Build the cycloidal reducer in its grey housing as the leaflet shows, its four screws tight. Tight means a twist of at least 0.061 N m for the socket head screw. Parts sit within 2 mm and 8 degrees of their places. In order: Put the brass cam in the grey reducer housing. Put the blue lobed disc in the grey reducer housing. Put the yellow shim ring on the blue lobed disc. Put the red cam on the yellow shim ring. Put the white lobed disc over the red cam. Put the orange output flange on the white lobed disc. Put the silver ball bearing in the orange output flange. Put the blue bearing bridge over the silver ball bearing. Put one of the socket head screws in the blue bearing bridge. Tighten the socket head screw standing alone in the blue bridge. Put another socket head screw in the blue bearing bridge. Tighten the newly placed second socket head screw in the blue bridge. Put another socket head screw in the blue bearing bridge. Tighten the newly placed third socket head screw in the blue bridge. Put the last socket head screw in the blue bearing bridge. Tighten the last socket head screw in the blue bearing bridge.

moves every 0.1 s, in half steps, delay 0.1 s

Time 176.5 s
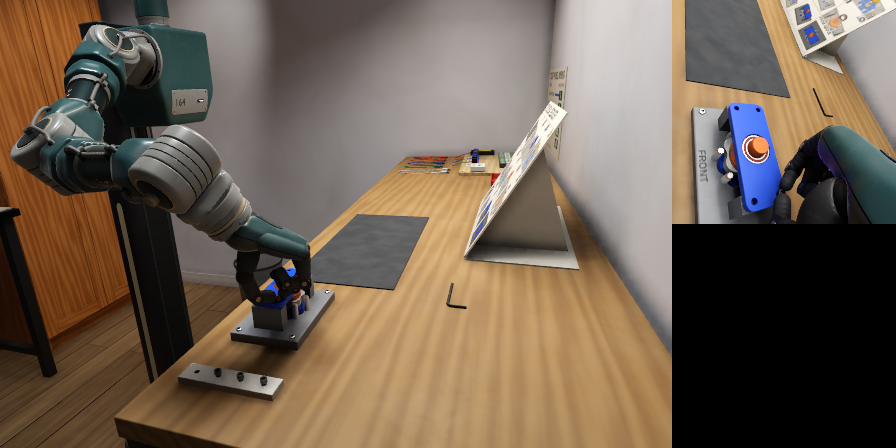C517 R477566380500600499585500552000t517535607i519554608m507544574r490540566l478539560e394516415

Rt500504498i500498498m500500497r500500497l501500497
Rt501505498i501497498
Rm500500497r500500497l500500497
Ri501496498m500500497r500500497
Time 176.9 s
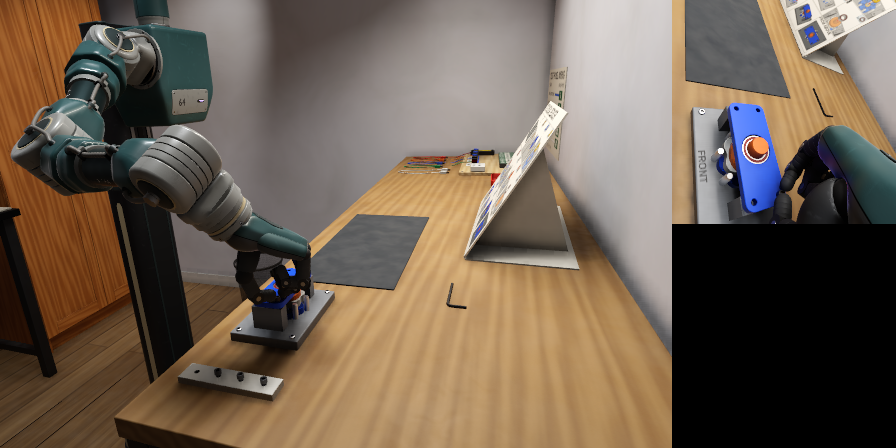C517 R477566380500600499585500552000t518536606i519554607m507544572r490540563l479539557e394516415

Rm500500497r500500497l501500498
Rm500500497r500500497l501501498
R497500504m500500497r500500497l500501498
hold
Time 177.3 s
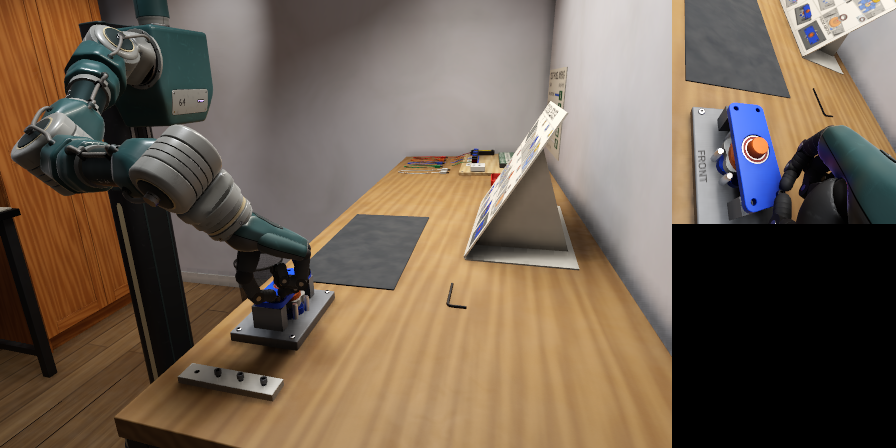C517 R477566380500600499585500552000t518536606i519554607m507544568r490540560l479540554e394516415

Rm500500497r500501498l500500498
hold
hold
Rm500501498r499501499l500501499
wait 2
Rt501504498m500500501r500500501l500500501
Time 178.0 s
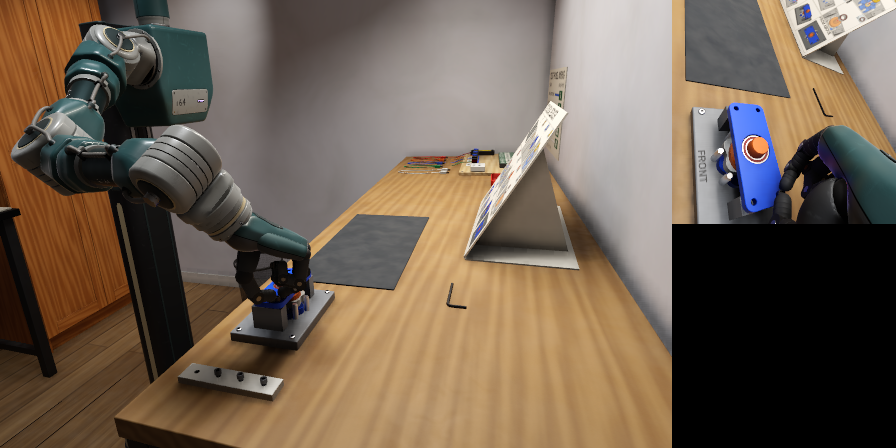C517 R477566380500600499585500552000t518536606i519554607m507545563r490541557l478541552e394516415

Rt500499499i500503499m500499502r500499502l500499502
Rt500497500i501505500m500499503r500499503
Rt498497500i502504500m500500503l501499502
Rt495499501i505501501m500500503r500500502
Rt493501500i506498500r500500502l501500502
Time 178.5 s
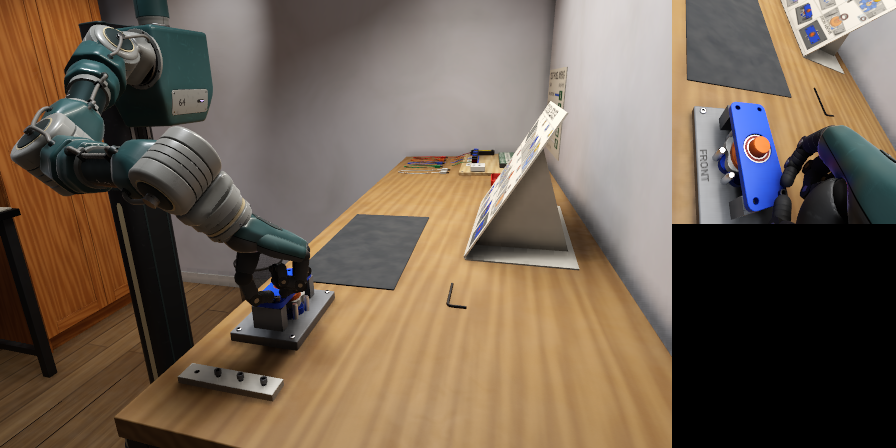C517 R477566380500600499585500552002t517534605i520558607m507544566r490540560l478540554e394516415

Rt494502500i505497500m500500502
Rt498502500i502496500r500500501
Rt502505499i498494499r500500501
Rt505507498i496493497m500500501l500500501
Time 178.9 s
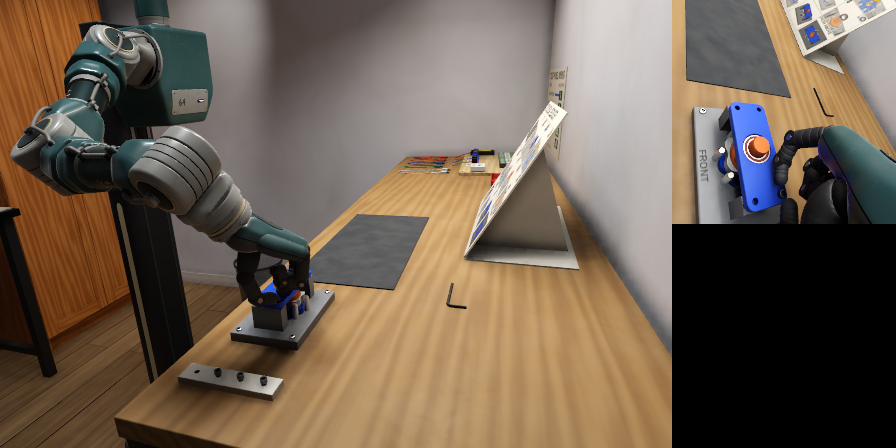C517 R477566380500600499585500552000t510535606i527555607m507544569r490540562l479540556e394516415

Rt505506499i496494498r500500501
hold
Rt505505498
Ri497495496
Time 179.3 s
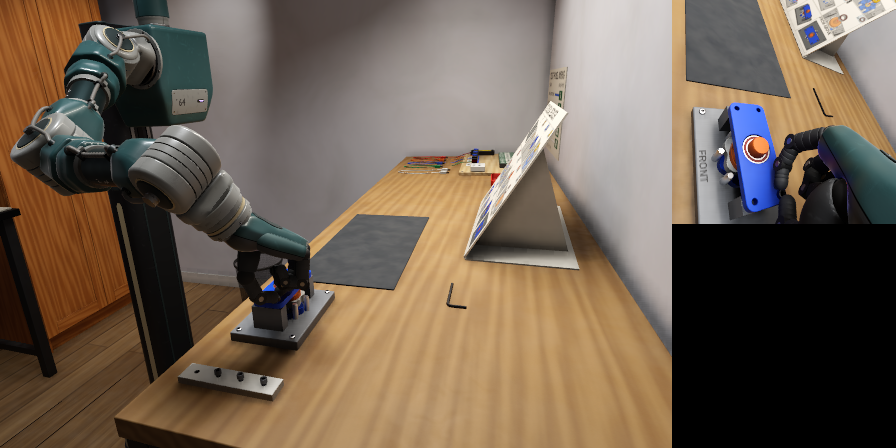C517 R477566380500600499585500552000t513537607i525552608m507544569r490540563l478540557e394516415

Rt505505497
Rt505505496i497495496m500500501
Ri497495496r500500501
Rt505506497
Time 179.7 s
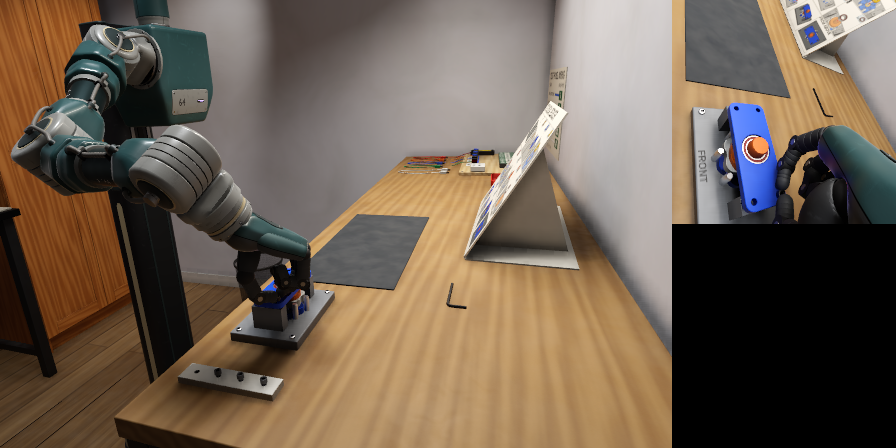C517 R477566380500600499585500552000t515536607i523553608m507544570r490540563l478540557e394516415

hold
Rt502500500i499500499
Rt502498500i499503500
Rt502497500i499505500
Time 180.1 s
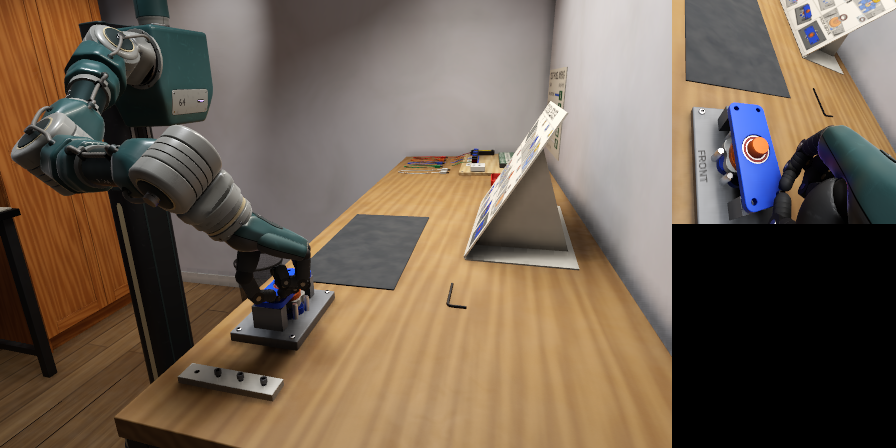C517 R477566380500600499585500552000t518536606i519554608m507544570r490540564l478540557e394516415

Rt500497500i500504500
Rt495499500i503502500
Rt492501500i506499500
Rt491502500i507497500
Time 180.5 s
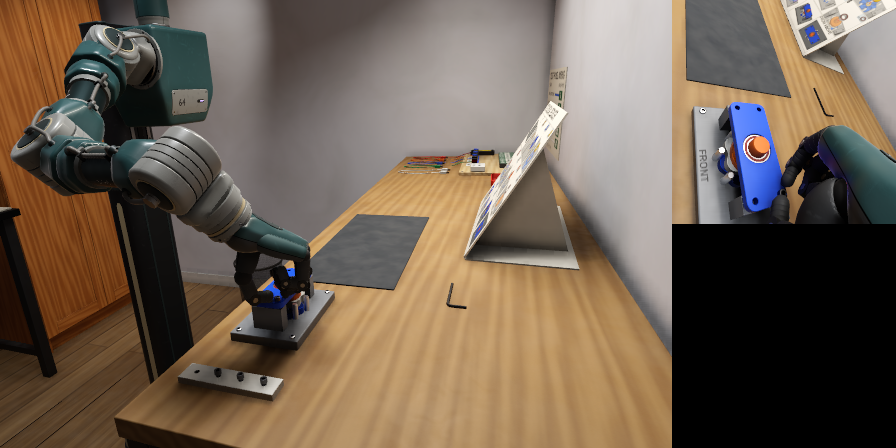C517 R477566380500600499585500552003t518533606i520559608m507544570r490540564l478540557e394516415

Rt495502500i504496500
Rt500504499i500495498
Rt504506499i497493498
Rt505507498i496493497
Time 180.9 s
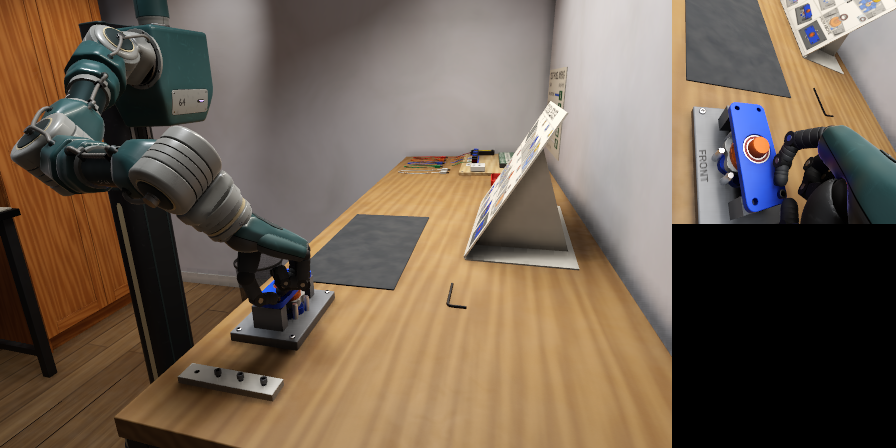C517 R477566380500600499585500552000t510536606i526554607m507544570r490540564l478540557e394516415

Rt505505498i497495498
Rt505505498
Ri497495497
Rt505505497
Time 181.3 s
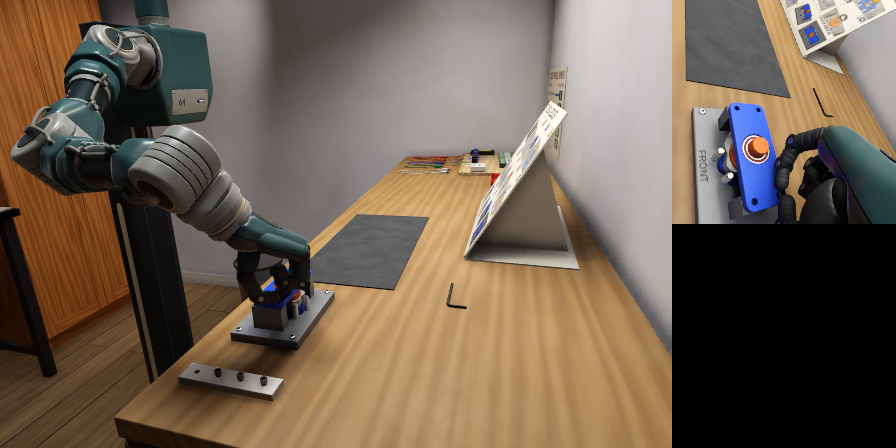C517 R477566380500600499585500552000t513537607i524553608m507544570r490540564l478540557e394516415

Ri497495497
Rt504506497
Rt504506497i498495497
Rt504506497
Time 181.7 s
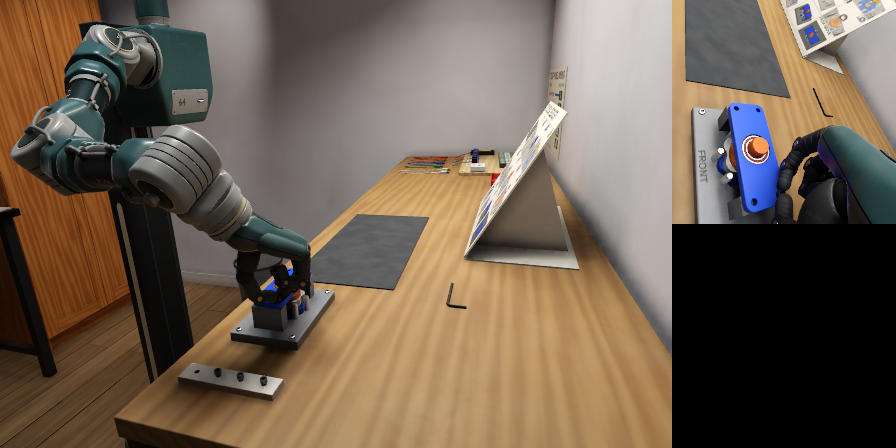C517 R477566380500600499585500552000t516537606i521553608m507544570r490540564l478540557e394516415

Rt504506497
Rt502499499i499501499
Rt502497499i499505499
hold
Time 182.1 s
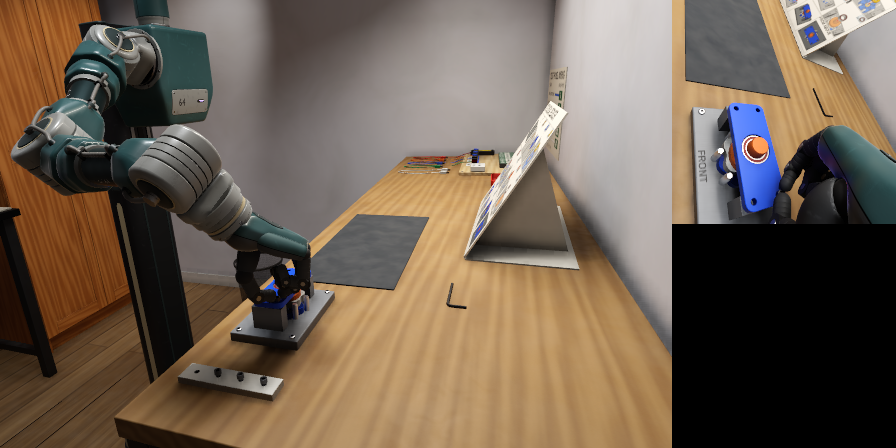C517 R477566380500600499585500552000t518536606i519554608m507544570r490540564l478540557e394516415

Rt498498500i502503500
Rt494500500i506500500
Rt491501500i507498500
Rt493502500i506497500
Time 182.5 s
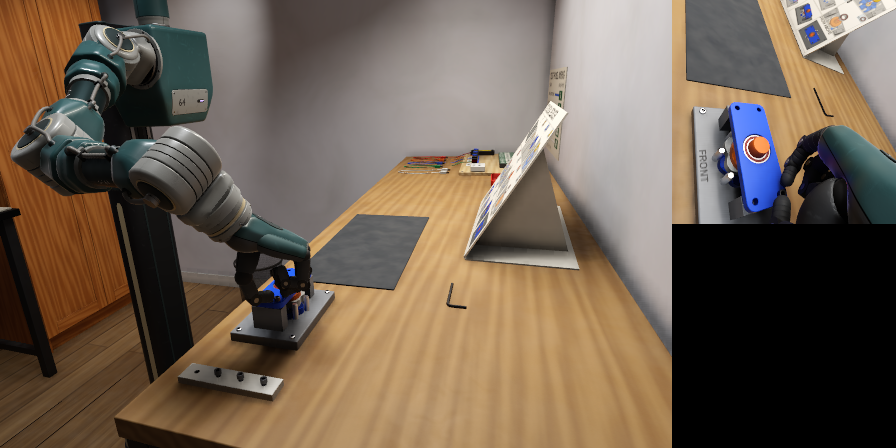C517 R477566380500600499585500552002t517534605i521558607m507544570r490540564l479540557e394516415

Rt497503500i501495500
Rt502506499i497494498
Rt505507498i496492497
Rt506505499i497495498
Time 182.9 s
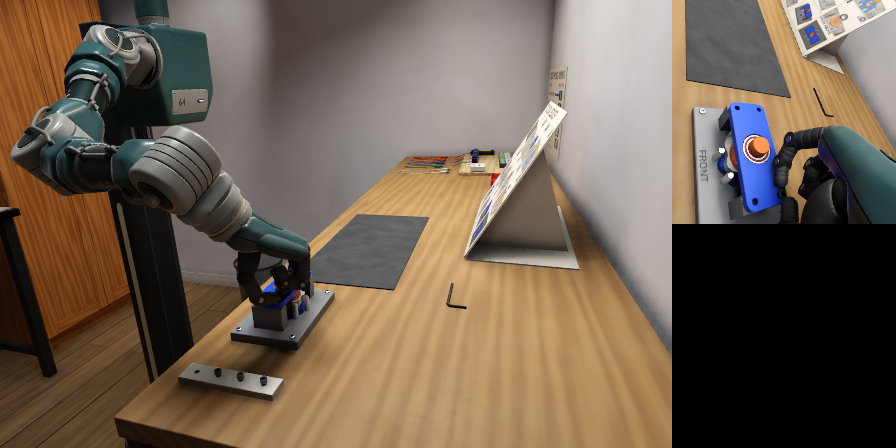C517 R477566380500600499585500552000t511537605i525553607m507544570r490540564l478540557e394516415

hold
hold
Rt504505497i497495497
Rt504505497
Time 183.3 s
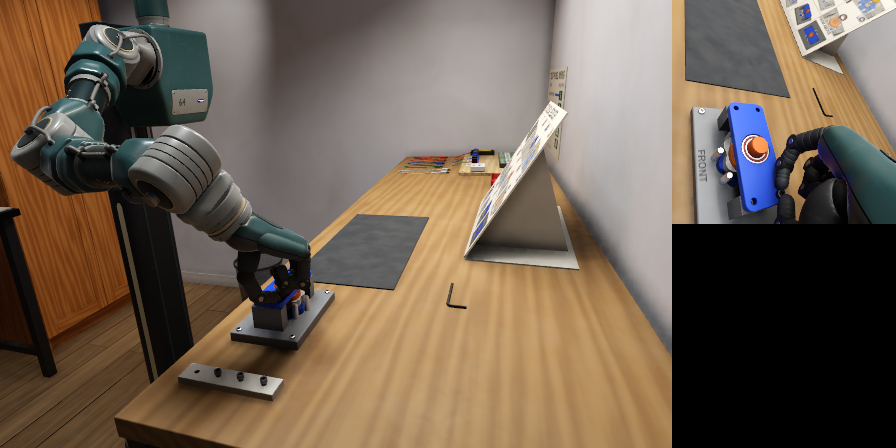C517 R477566380500600499585500552000t514537607i524553608m507544570r490540564l478540557e394516415

Rt505505497i497495497
hold
Rt505506497
hold
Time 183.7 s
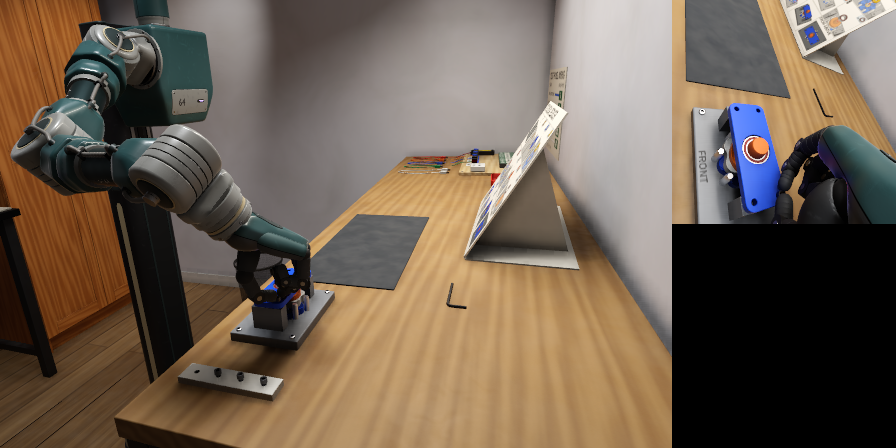C517 R477566380500600499585500552000t516536606i520554608m507544570r490540564l479540557e394516415

Rt502500499i499501499
Rt502498499i499504499
Rt502497500i499505500
Rt499497500i501504500
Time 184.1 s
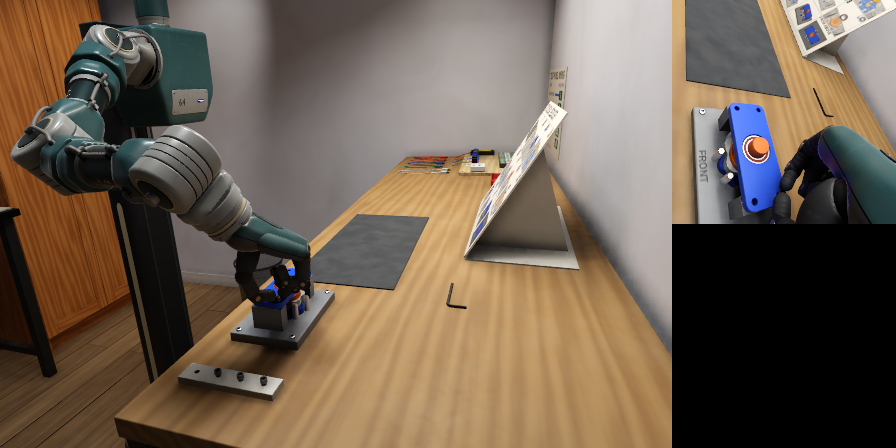C517 R477566380500600499585500552000t519536605i519555607m507544570r490540564l479540557e394516415

Rt495499500i504501500
Rt492501500i507498500
Rt492502500i507497500
Rt495502500i503496500
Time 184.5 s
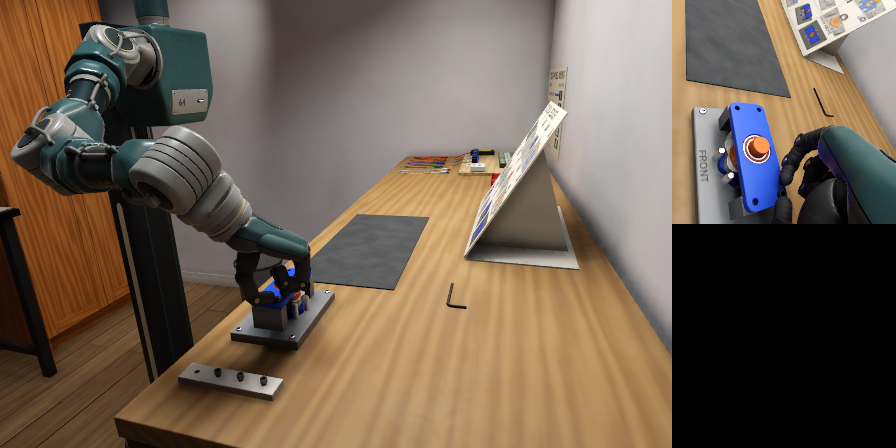C517 R477566380500600499585500552002t515534606i523558607m507544570r490540564l478540557e394516415

Rt501505499i499495499
Rt505507499i496493498
Rt505507498i496493497
Rt505505499i497495498
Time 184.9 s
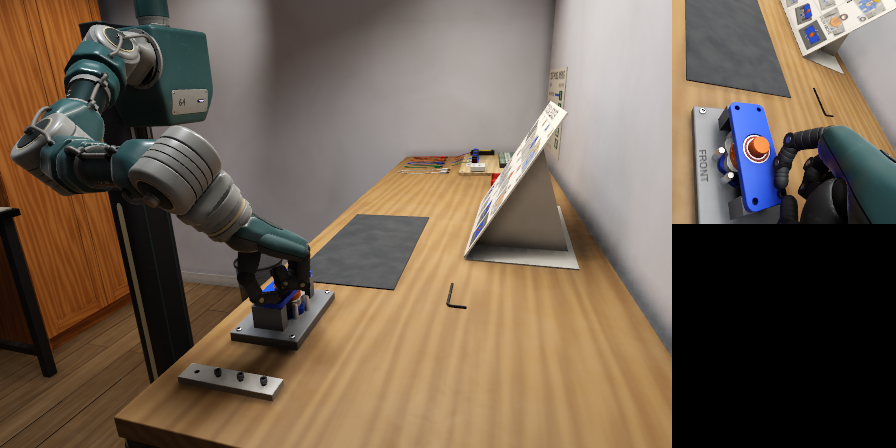C517 R477566380500600499585500552000t512538606i525552607m507544570r490540564l479540557e394516415

Ri497495497
Rt505505498
Rt505505497i497495497
Ri497495496
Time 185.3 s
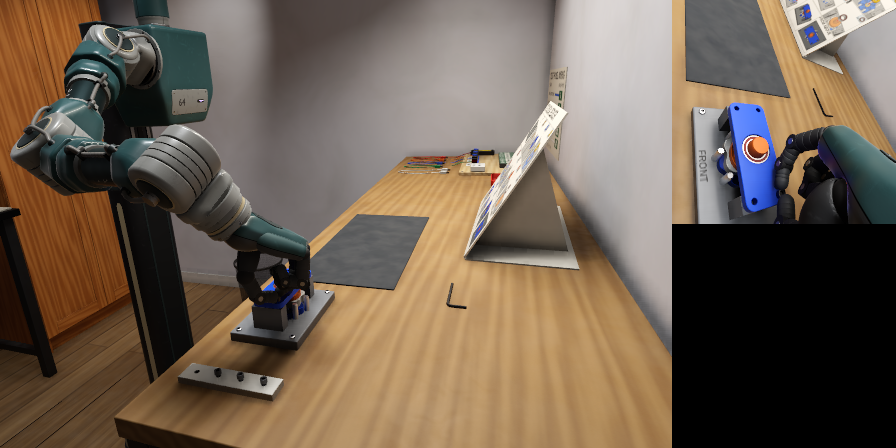C517 R477566380500600499585500552000t514537607i524553608m507544570r490540564l479540557e394516415

Rt504505496i496495496
Rt504506497
Rt504506497i499495497
hold
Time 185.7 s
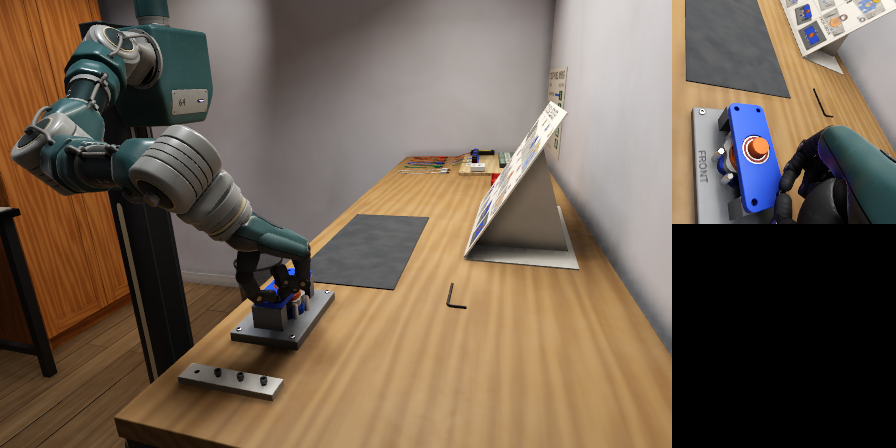C517 R477566380500600499585500552000t517536606i519554608m507544570r490540564l478540557e394516415

Rt502499500i500502500
Rt502498499i500505500
Rt501497499
Rt496498500i502503500
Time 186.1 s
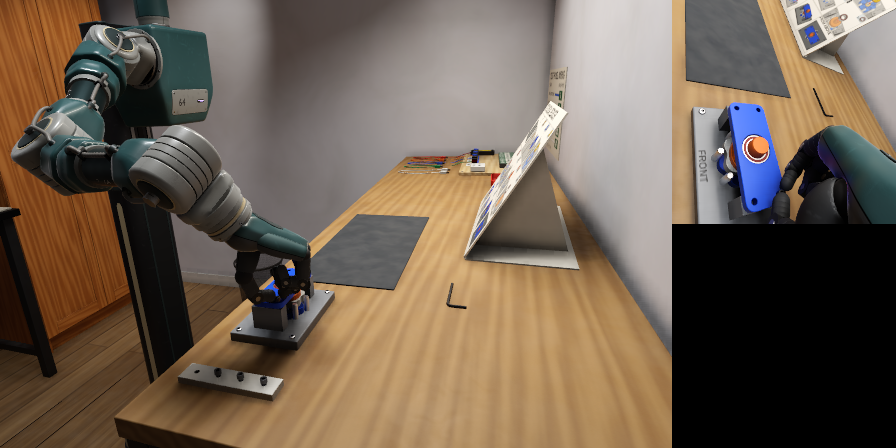C517 R477566380500600499585500552000t520536606i519556607m507544570r490540564l479540557e394516415

Rt493500500i506500500
Rt491501501i507497500
Rt494502500
Rt499504500i501495499
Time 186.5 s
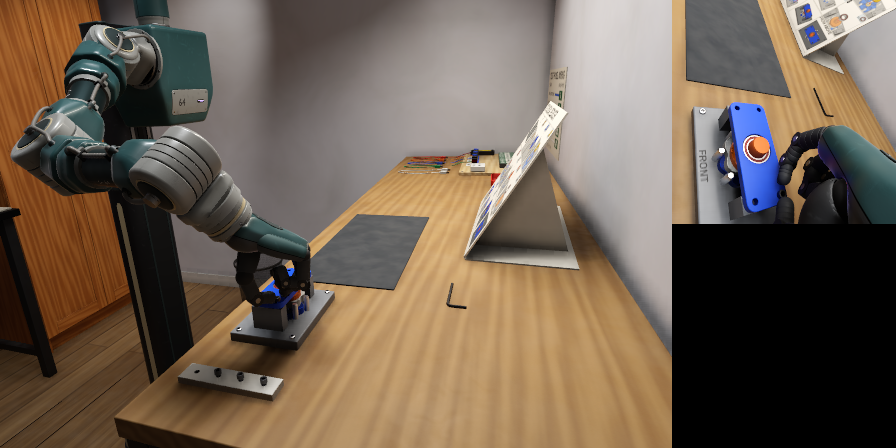C517 R477566380500600499585500552002t513534606i525557608m507544570r490540564l479540557e394516415

Rt503506499i497493498
Rt505507498i496492497
Rt505505498
hold
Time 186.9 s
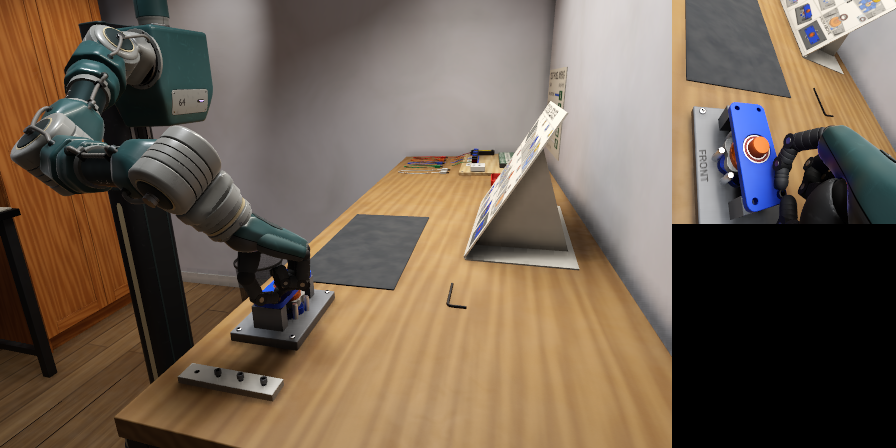C517 R477566380500600499585500552000t512538606i525552607m507544570r490540564l479540557e394516415

Rt505505497i496496497
hold
Rt505505497
Rt505506497i498495497
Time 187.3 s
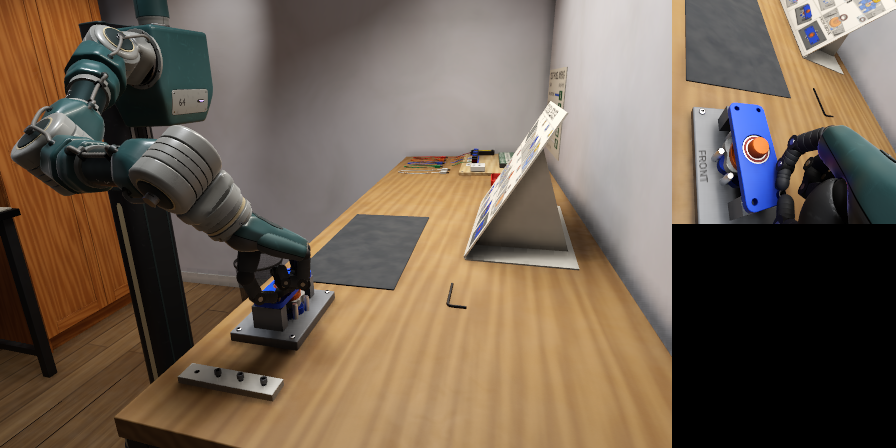C517 R477566380500600499585500552000t515537607i523553608m507544570r490540564l479540557e394516415

Ri498495497
Rt504506497
hold
Rt502499499i499501499
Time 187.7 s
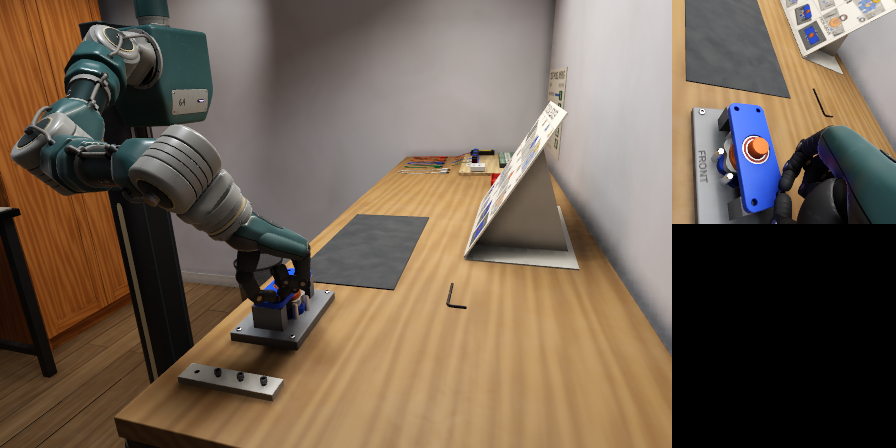C517 R477566380500600499585500552000t517536607i520554608m507544570r490540564l479540557e394516415

Rt502498499i499504500
Rt501497499i499505500
Rt498498500i501504500
Rt494499500i505501500
